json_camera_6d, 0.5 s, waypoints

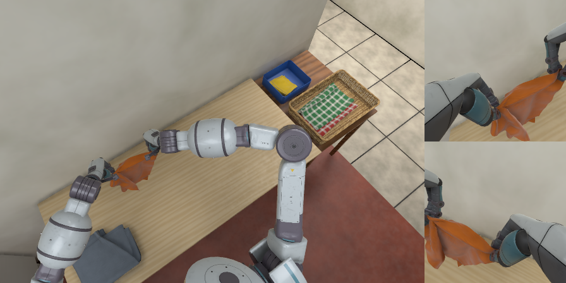R -270 42 1221, -13 54 83, -56 -73 38, 0, tips 21 49 154, 31 64 155, 6 59 153. L -444 147 1172, 16 36 92, 49 78 -39, 0, tips 22 -50 153, 30 -66 155, 5 -60 154. Base. Camera 1500, -4 -43 -90
{"right": {"position": [-0.270, 0.042, 1.221], "rotation": [-0.815, 0.420, -0.399, -0.564, -0.732, 0.382], "gripper": 0.000, "thumb": [0.021, 0.049, 0.154], "index": [0.031, 0.064, 0.155], "middle": [0.006, 0.059, 0.153]}, "left": {"position": [-0.444, 0.147, 1.172], "rotation": [0.855, -0.515, 0.060, 0.495, 0.776, -0.391], "gripper": 0.000, "thumb": [0.022, -0.050, 0.153], "index": [0.030, -0.066, 0.155], "middle": [0.005, -0.060, 0.154]}, "base": [0.000, 0.000, 0.000]}

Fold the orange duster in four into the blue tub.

{"right": {"position": [-0.269, 0.042, 1.223], "rotation": [-0.814, 0.432, -0.388, -0.568, -0.732, 0.377], "gripper": 0.001, "thumb": [0.026, 0.088, 0.135], "index": [0.028, 0.036, 0.142], "middle": [0.007, 0.049, 0.147]}, "left": {"position": [-0.445, 0.147, 1.173], "rotation": [0.859, -0.508, 0.066, 0.491, 0.779, -0.390], "gripper": 0.001, "thumb": [0.026, -0.086, 0.136], "index": [0.029, -0.042, 0.143], "middle": [0.007, -0.048, 0.148]}, "base": [0.000, 0.000, 0.000]}
